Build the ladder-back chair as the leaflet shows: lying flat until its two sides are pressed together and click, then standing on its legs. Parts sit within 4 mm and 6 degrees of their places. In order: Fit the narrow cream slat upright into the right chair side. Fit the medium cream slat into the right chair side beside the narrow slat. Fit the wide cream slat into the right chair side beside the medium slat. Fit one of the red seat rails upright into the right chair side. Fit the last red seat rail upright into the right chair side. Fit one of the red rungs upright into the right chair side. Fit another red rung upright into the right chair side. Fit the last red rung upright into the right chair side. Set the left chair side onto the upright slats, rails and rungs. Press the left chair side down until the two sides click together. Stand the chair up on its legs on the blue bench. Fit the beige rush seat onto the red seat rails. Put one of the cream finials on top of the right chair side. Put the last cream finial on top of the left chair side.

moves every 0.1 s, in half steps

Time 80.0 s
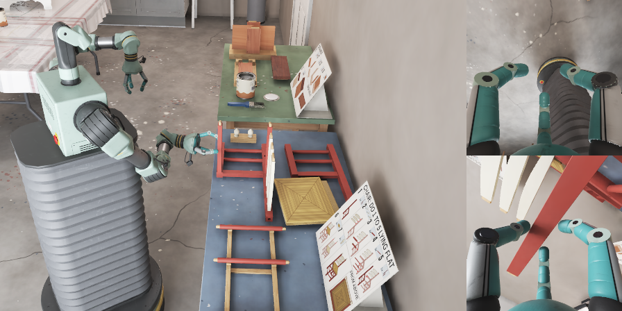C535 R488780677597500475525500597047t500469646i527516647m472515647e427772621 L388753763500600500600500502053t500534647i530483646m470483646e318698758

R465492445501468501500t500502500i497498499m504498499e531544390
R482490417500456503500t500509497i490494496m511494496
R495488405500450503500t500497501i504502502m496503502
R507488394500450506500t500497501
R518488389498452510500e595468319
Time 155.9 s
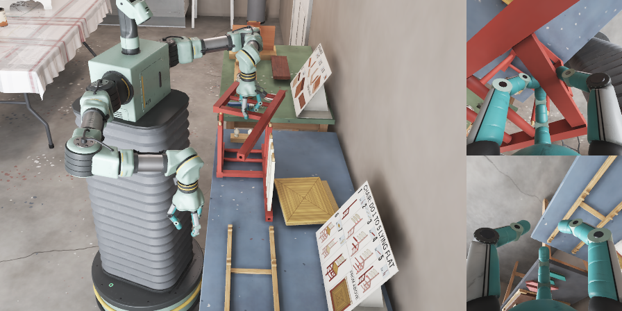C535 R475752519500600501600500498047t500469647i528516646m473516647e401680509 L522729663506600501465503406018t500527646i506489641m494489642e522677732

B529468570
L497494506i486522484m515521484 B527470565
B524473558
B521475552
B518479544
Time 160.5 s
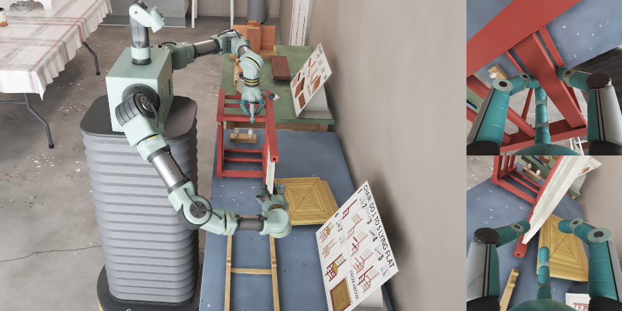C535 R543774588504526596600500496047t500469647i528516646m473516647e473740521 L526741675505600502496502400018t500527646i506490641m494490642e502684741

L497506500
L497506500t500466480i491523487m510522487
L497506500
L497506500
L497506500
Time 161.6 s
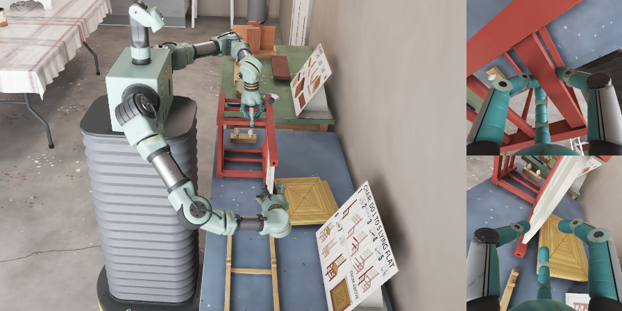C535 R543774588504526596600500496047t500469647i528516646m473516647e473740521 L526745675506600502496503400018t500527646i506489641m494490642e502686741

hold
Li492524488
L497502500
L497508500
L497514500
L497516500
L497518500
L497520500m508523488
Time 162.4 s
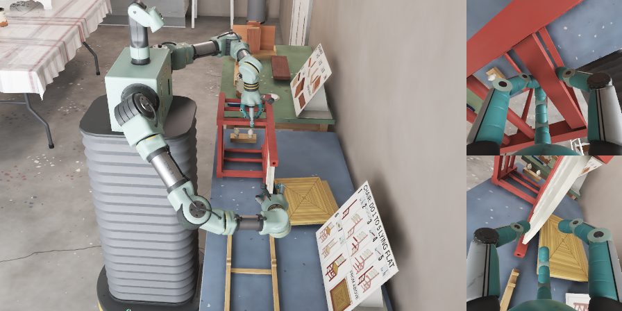C535 R543774588504526596600500496047t500469647i528516646m473516647e473740522 L526745675507600502496502400018t500527646i506489641m494490641e502687741

Lt500468484i481518482m519518482
L497520500
L496520498
hold
L496520501
L496522501
hold
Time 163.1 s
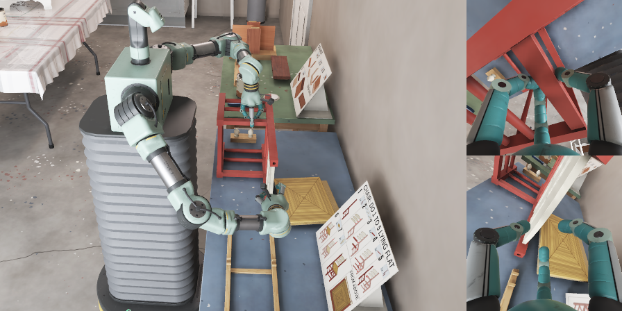C535 R543774588504526596600500496047t500469647i528516646m473516647e473740522 L526746674507600502496502400019t500525645i506488641m494488641e502687741

hold
R499504523e504514518 L496516501
R500510547e505526534 L496512501
R500516566 L496508501
R501514568 L496504501
R500512561 L496500501
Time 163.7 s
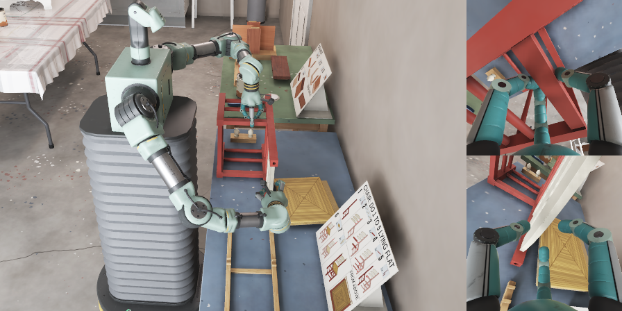C535 R543777597504526596600500496047t500469647i528516646m473516647e474744527 L526746674506600502496502400019t500525645i505488641m494488641e502687741

R499510551 L496496501
R497510544
R498506538 L497496500
R498504527
hold
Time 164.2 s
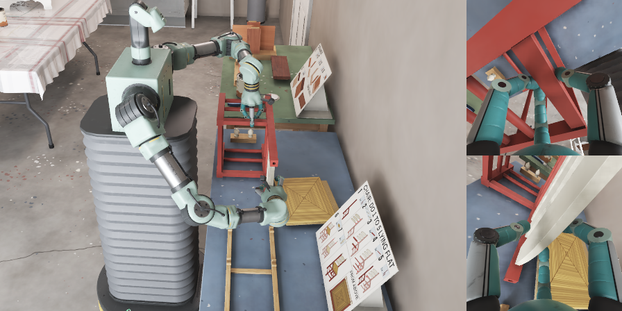C535 R544779607504526596600500496047t500469647i528516646m473516647e475747532 L526745675506600502496502400019t500525645i505488641m494488641e502687741

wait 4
R496496501
hold
hold
hold
Rt500504500i497498500m504498500
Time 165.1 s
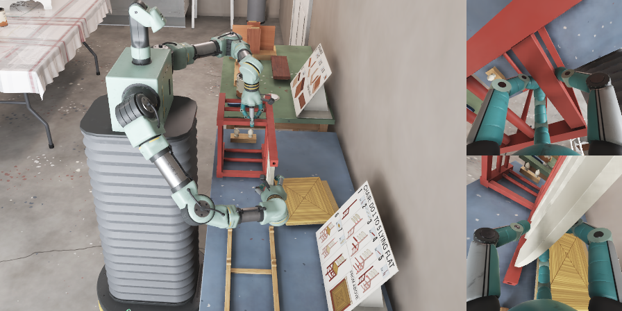C535 R544779608504526596600500496047t500469647i528516646m473516647e475747533 L526745675506600502496502400019t500526645i505488641m494488641e502687741

Rt500505500i496498500m505498500
Rt500505500i496498500m505498500
Rt500505500i496498500m505497500
Rt500505500i496498500m505497500
Rt500505500i496498500m505497500
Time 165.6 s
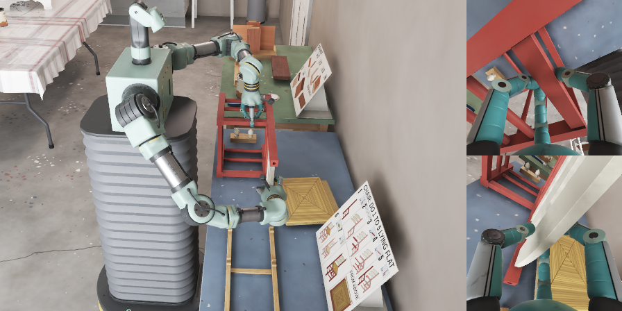C535 R544779607504526596600500496031t500477647i522512646m480512647e475747533 L526745675506600502496502400019t500526645i505488641m494488641e502687741

Rt500505500i496498500m505497500
Rt500505500i496498500m505497500
Rt500505500i496498500m505497500
Rt500505500i496498500m505497500
Rt500501500i496498500m505497500
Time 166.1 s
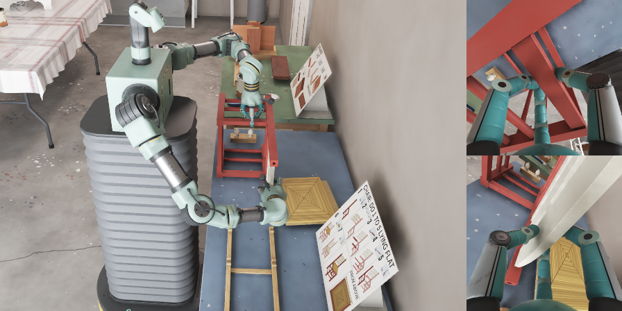C535 R544779607504526596600500496019t500483647i516510647m486509647e475747533 L526745675506600502496502400019t500526645i505488641m494488641e502687741

Rt500499500i496498500m500499499
Ri496497500
Ri496497500
Ri495497500
Ri495497499
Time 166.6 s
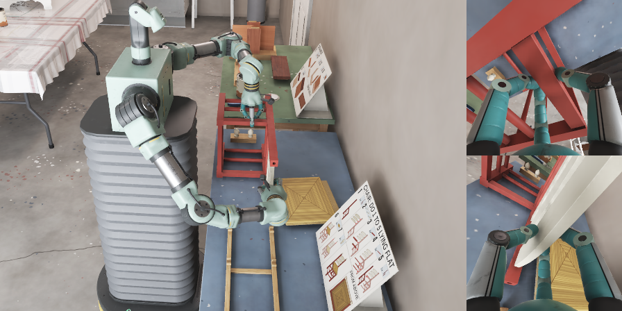C535 R544779607504526596600500496016t500481647i511508647m486508646e475747533 L526745675506600502496502400019t500526645i505488641m494488641e502687741

Ri495496499
Ri495496499
Ri495496499
Ri494495499
Rt500508497i491493494m507496496
Rt500519491i479485483m521488487
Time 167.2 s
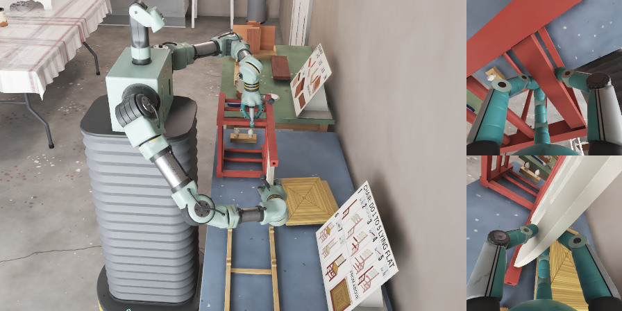C535 R544779607504526596600500496012t500482647i506506648m487507646e475747533 L526745675506600502496502400019t500526645i505488641m494488641e502687741

Rt500528483i469480469m531482475
Rt500530480i470478468m528482475
Ri471478470m528482475
Rt500529481
hold
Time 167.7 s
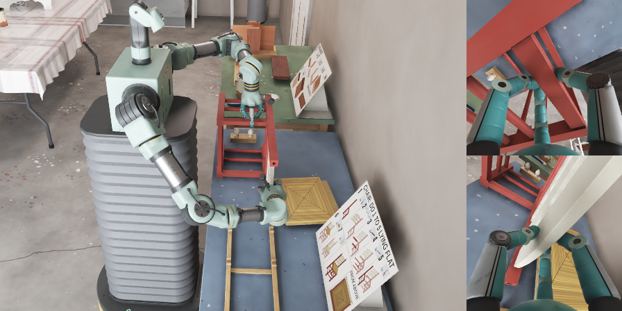C535 R544779608504526596600500496005t500485646i503506645m493506643e475747533 L526745675506600502496502400019t500526645i505488641m494488641e502687741

hold
R497488497 L497488500
R497476497 L496478501
R497450494497500500500 L497460503497500500500
R497422491494500500500 L497444503492500500500
R496402487492500500500 L496432504487500498500
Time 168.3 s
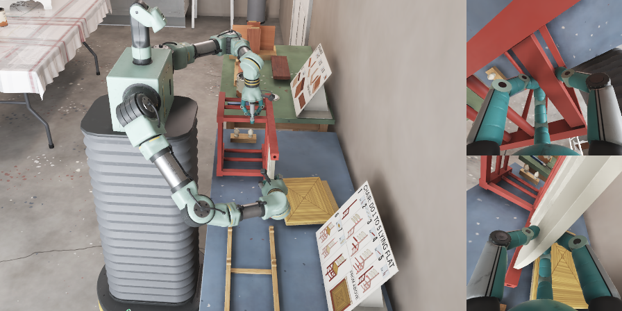C535 R544771607504529596600500496005t500484646i503506645m493506643e475744529 L526740675505600499496499400019t500526646i505488641m494488641e501685742

R493392487489500500500 L496428504484500498500
R495390486489500500500i470479469 L496432507482500498500
R495392486486500500500 L497442508479500501500
R496392487484500501500 L497448508476500501500
R495388489483500500500 L498452510476500501500
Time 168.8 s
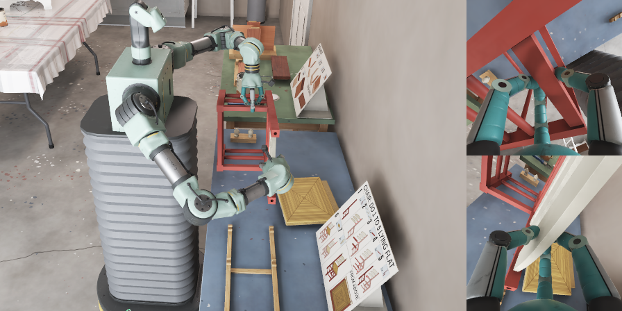C535 R543748604504539592600500496005t500485646i503506645m493506643e478732518 L526729676505598482496483402019t500525646i505488641m494488641e494682749

R495384491482500501500 L496452510473500501500
R493382493482500501500 L496454510472500499500
R494378494482500501500 L494456508469500499500
R494378497482498501500 L496460510469500499500
R494378500479500501500 L494466508467500501500
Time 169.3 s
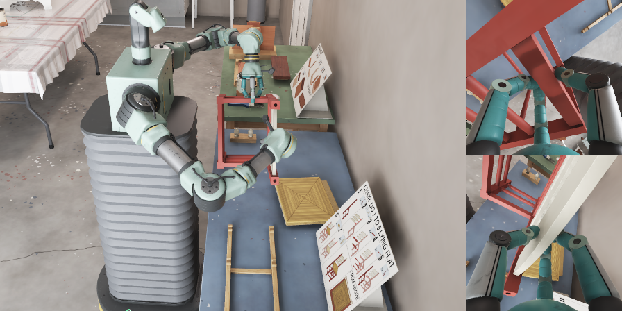C535 R543724603503553585600499496005t500484646i503506645m494506643e485713512 L525721678504592460496460408019t500525646i505487641m494487641e485684757

R494382506479500501500 L494472508466500502500
R494386508477500502500 L496478507466500502500
R494390511477500502500 L494482506466500502500
R494394514476500501500 L494488503465500501500
R495400518477500499500 L493496501463498502500
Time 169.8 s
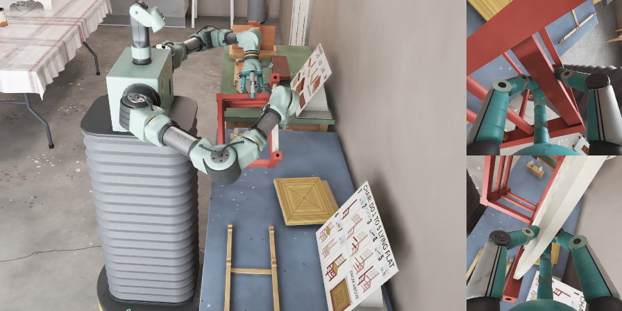C535 R542701605503568573600500496005t500484646i503506645m494507643e494690514 L525718678503578437496437422019t500525646i505487641m494487641e475688763

R494408522477500499500 L493504501463500502500
R494416525479500501500 L493510498463500502500
R494424528477500502500 L494518494465500501500
R495434530477500502500 L493524493465500501500
R495444532476500501500 L493532490466500502500
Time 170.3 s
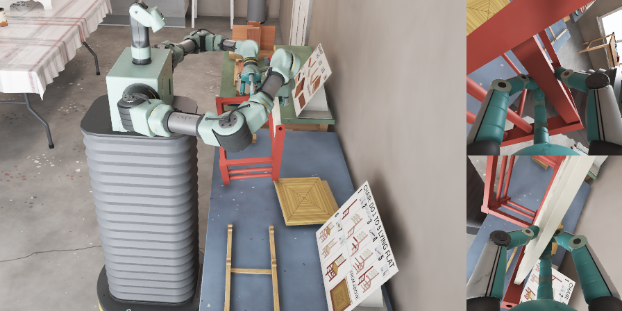C535 R542686612502580560600500497005t500484646i503506645m494507643e500669524 L525722677502557418496418443019t500525646i506487641m495487641e466693766

R495452532477502499500 L493536487465500503500
R495460532479502501500 L493542484466500502500
R495468532480502499500 L495546483466498502500
R495478535482500501500 L493550481469498502500
R495484535482500501500 L495554480470498503500
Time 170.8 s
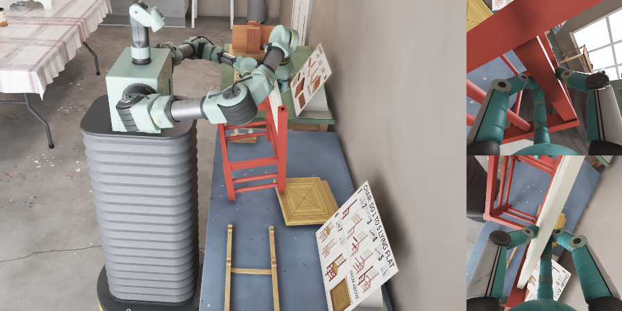C535 R542680620502589545600499496005t500484646i504505645m495507643e504655537 L524732674502535406498406465019t500525646i506488641m495487641e463701766

R496492534482500501500 L495556477470500503500
R498498532483502502500 L495556477472500502500
R498506530483500502500i469479468 L494556476474502502500
R498512527484500501500 L492558474477502502500m516520483
R498518524486500500500 L494560473479502504500
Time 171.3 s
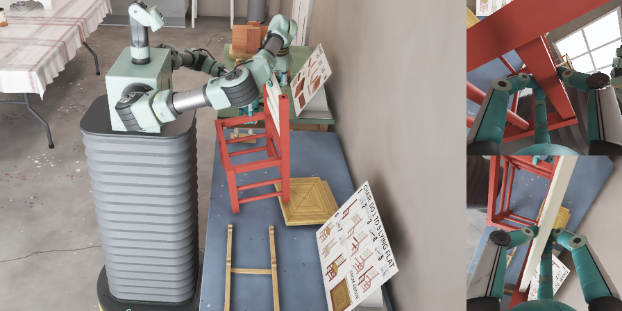C535 R542681628502594533600499497005t500484646i505505646m496507642e506648549 L523743671502514401498401486018t500527646i506490641m496489640e463714762

R499522520487502501500 L495560472482500504500t500468483i481518483m517519483
R501526516489502503500 L496556473484500504500
R501526510490502501500m524482477 L496548476489502503500
R503520503 L496534482493502501500
L498520486
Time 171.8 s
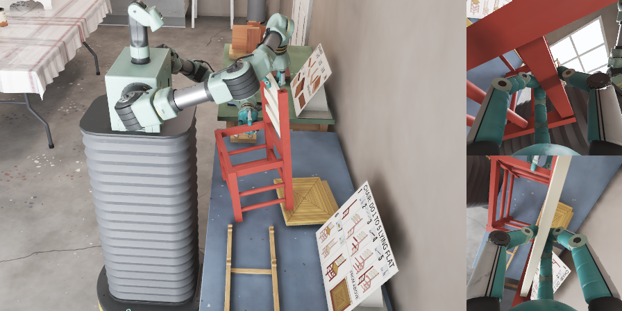C535 R541684633501596526600500496004t500483646i506504646m497506642e507647557 L523752667502501400498400498018t500527646i507490641m496489640e463726756

R505510487 L496510490
hold
hold
hold
R503494489 L497492494
R503480489 L497478494
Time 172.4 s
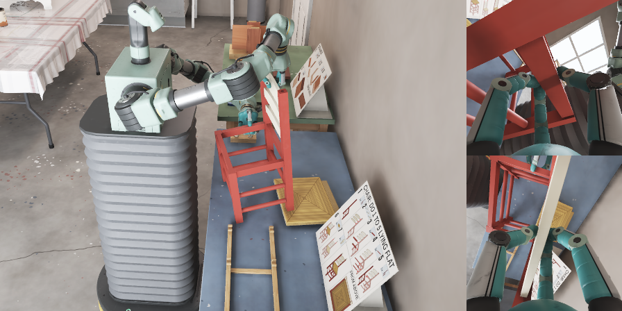C535 R541684632501597526600500496004t500483646i506504646m497506642e507647557 L523752667503501400498400499018t500527646i507490641m496489640e463726756

R503470489 L497468494e507478510
R499464493500502500500 L496462496503504503500e510476510
R487466498501504501500 L490468498500506503500e513484505
R479472501499508501500 L487480498498510504500
R475484499500510503500 L487492498497512503500
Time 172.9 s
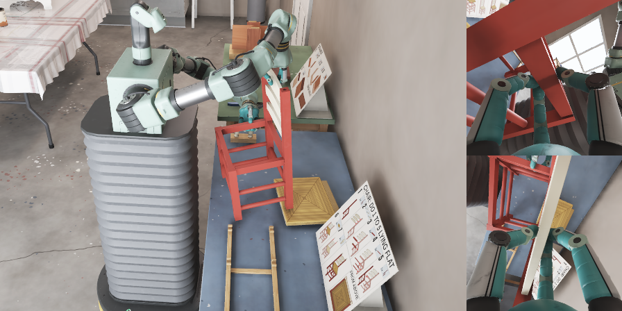C535 R542680631501597525600500494004t500483646i505504646m497507642e505643558 L523747666500503400500400497019t500526646i507488641m497488641e464722758

R477494497500512503500 L492500497497514503500
R480500491500514503500 L492506494498514504500
R482502490500514503500 L492508491498516504500
R480502491498514504500 L492508491498516504500
R479502492498514504500 L492508491497516503500
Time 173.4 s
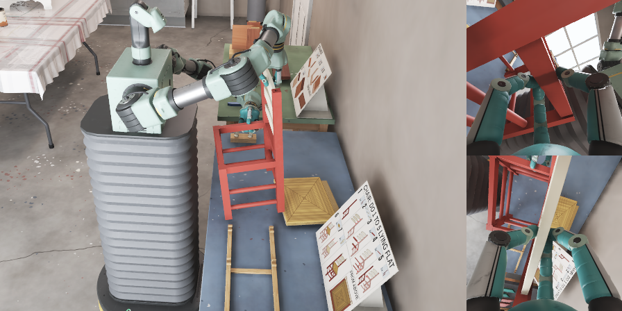C535 R538682630502597523599502484004t500483646i505504646m497506642e504641556 L522749666490501401502400499019t500526646i507488641m497488641e468724755

R478500494498516504500 L490508493496514504500
R478500494500514503500 L489508491497514506500
R483498494500510503500e503506497 L492504491498510504500
hold
hold
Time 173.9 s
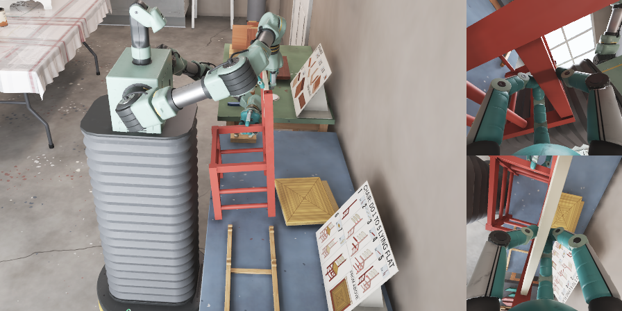C535 R535684629502598522597503476004t500483646i505504646m497506642e504641554 L520751666482499402504400500019t500526646i507488641m497488641e471727752

L496494496
hold
R496490498
hold
hold
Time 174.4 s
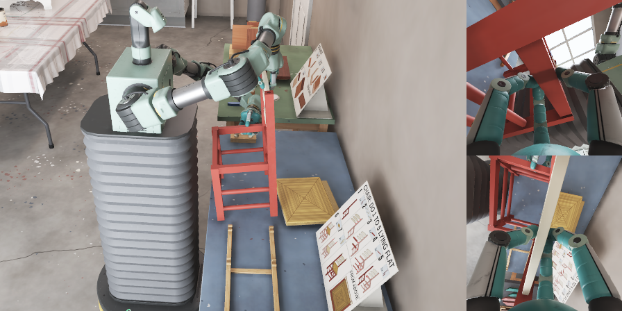C535 R535684629502598522597504476005t500483646i506504646m497507642e504641554 L520751666482499402504400500019t500526646i507488641m497487641e471726752

hold
hold
R504500502 L500506497499502501500
R510508504498502504500 L504516496498504504500
R517516506 L507522496497504506500
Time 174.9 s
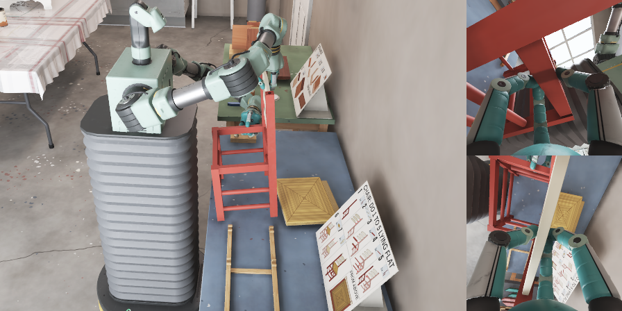C535 R536685630501598521597504476005t500483646i506504646m497507642e504642555 L521752666481499402505400501019t500526646i507488641m497487641e472727751

R520516506497504506500 L510522496496504507500
R523514503498502507500 L510518499498502507500
R525510501 L510514496498502507500
R527510496501500507500 L510510496500500508500
R527510496501500507500 L510510496500500508500
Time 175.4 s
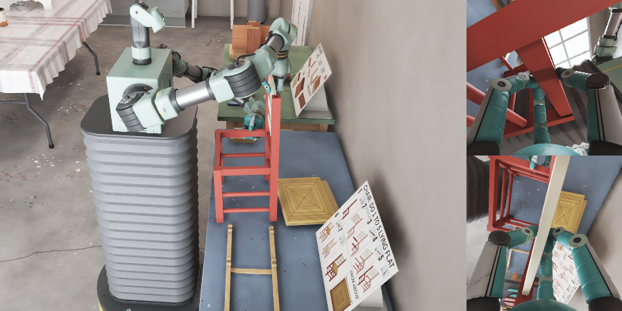C535 R542690631497598520596508475005t500483646i506504646m497507642e507645559 L524757666480495402509400503019t500526646i507489641m497488640e475731747

R527512496500500508500 L510512496503502509500
R526512498500502508500 L509512497501502507500
R516508499 L506510497
hold
hold
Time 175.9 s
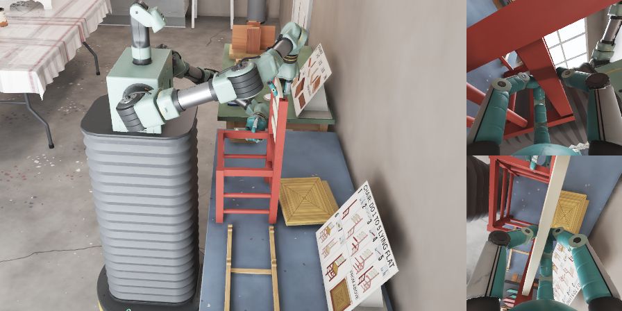C535 R547692630493598520596513474005t500484646i506504646m497507642e509648563 L527758666480494402513401503019t500526646i507489641m497488640e477732744

hold
Rt500523487i474484478m518486484 L496504498t500475488i484513488m513515488
R496496498t500508496i490494494m507495495 L496504501t500491497i494505497m505505497
R496494498t500499500i501500500m499500500 L497504503t500501500i501500500m499500500
R496492498t500498500i501501500m498501500 L496504504t500502500i502499500m498499500
R496492498t500497500i502501499m497501500 L497502506501500501500t500502499i502498500m498498500
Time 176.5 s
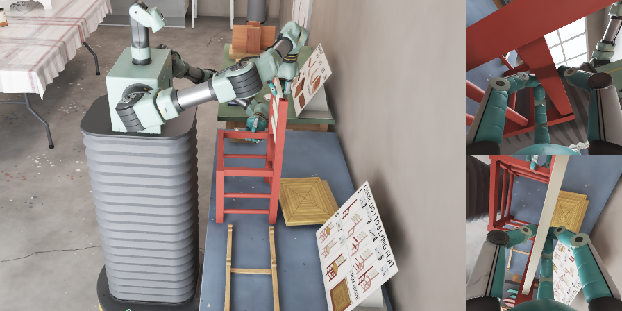C535 R547691631492598520596513474010t500481647i508506647m495509643e509648564 L526759666480495402514401503024t500531647i509488642m494487641e477732744

R496490498t500497499i502502499m497501500 L498502507t500502499i503497500m497498500
R494472497t500488500i515508500m485505503 L502500523t500510499i516493503m481493503
R496450496t500481500i522512500m472511503 L506500538t500518499i524491504m473491504
R496432496t500483501i522512501m467514502 L508500555i523493504m475493504
R499428493t500492500m476509500e489474527 L513498560503500500500t500505500i515495502m484496502
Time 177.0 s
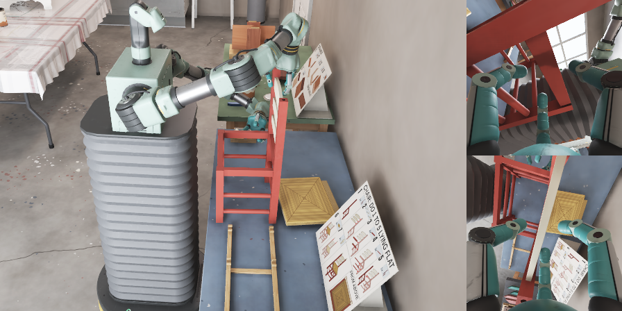C535 R547683631492598520596513474058t500462647i529517647m467520646e507644566 L528760674480495402514401502067t500548646i532480646m469479645e477731745

R509438472503500500500t500498500m493502500e498494510 L530492555511498497500t500497500i508498501m492498501
R524452447507502499500i503501500m502498501e506514489 L550486541521496496500t500495501m496499501
R539468416510506499500m505498501e509526466 L572480523531494495500
R546478398511508500500e508530459 L585476511538494494500
R550482390513508502500e508530462 L590472505543492493500m499500500
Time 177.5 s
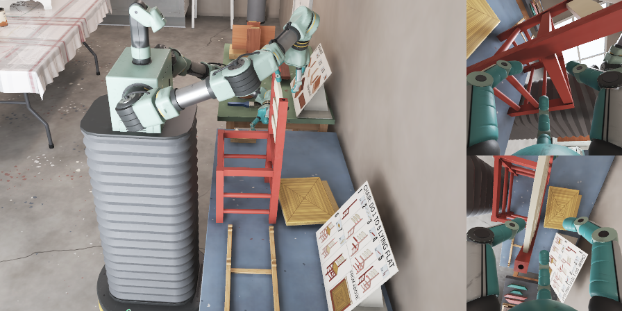C535 R554674616493596526595514472062t500461647i534519647m466520647e507645561 L542758681484514402511402484071t500543647i537478646m463478647e484724744

R549484392513508502500e506528472 L589472504543492493500
R548488397513508499500e508524479 L584472498543492493500
R546498406510508499500e506520489 L577472488544492494500
R541522428510506499500e509530492 L569472471544490494500
R534550454510506499500 L562472455545490493500t500504500i504498500m496498500
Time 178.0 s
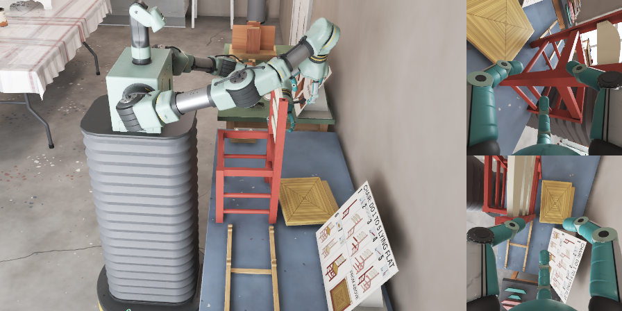C535 R565675597495593535593517468062t500461647i534519647m466520647e508650555 L560753679491546412508412453071t500543647i537478646m462478647e496713740

R526582484508506500500 L555472442544492491500t500512500i511494500m489494500
R521604505508506500500 L551472435543492493500t500520500i518490500m482490500
R516618520508504500500 L548472432543492493500t500523500i522487500m478488500
R516624526507504499500 L547474430543490493500t500519500i518489500m482490500
R516624526507504499500 L546474432544492491500t500512499
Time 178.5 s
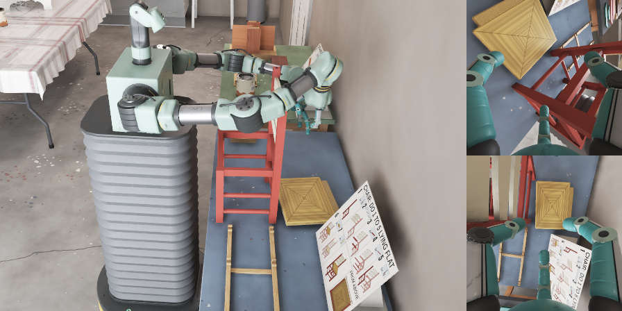C535 R571699599496591541592520466062t500461647i534519647m466520647e511668549 L572749665499572431507431428128t500571647i562464647m438464647e505703733

R516622526507506499500t500496500i503502500m497502500 L543474435543492493500
R514618523507504499500t500488500i511506500m490506500 L529480455528494495500
R511612520507504499500t500480500i518510500m483510500 L513488476514496498500
R507600513t500475500i522513500m478512500
R501586510t500474500i523514500m476513500
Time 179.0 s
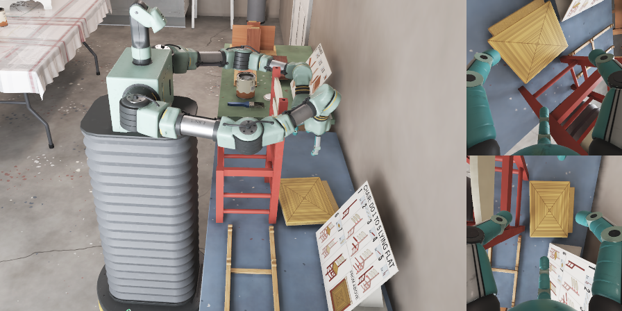C535 R574724604497589545591521464108t500437647i554531648m447531647e512686549 L578747658504582444508443418134t500575646i564463647m435463647e512696724

R498574504t500479500i521512499m478512499
R496570501m486508499
R496570498t500493499
R497566497t500495499
R497546497t500498499
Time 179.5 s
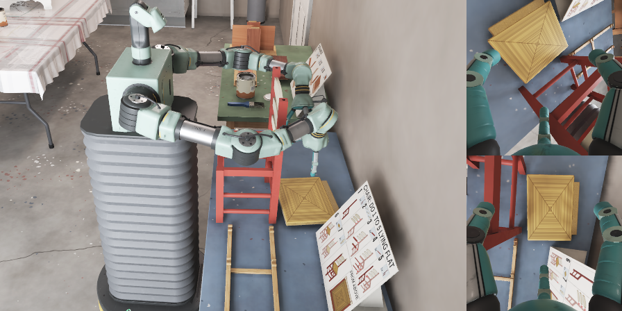C535 R574740604497589545591521464142t500418646i571541646m429541646e511697549 L578747658504582443508443418134t500575646i564463647m435463647e512696724

hold
Rt500501500
hold
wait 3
L494498497
hold
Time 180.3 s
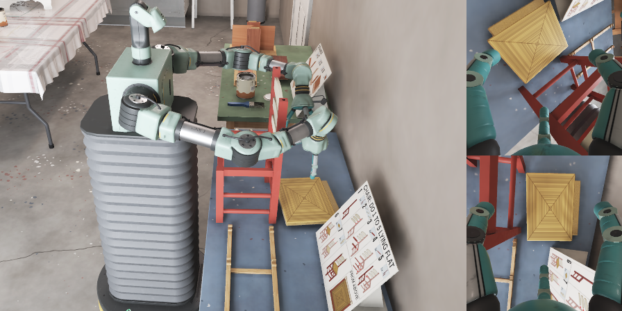C535 R574742604498589545591521464142t500418646i571541646m429541646e511699549 L577747658504582443508443418134t500575646i564463647m435463647e512696724

hold
hold
Re501506513
R496504498 L497504497
R494514500e503524511 L497514497e506514489
R496528498e501534510 L497528497e506528489
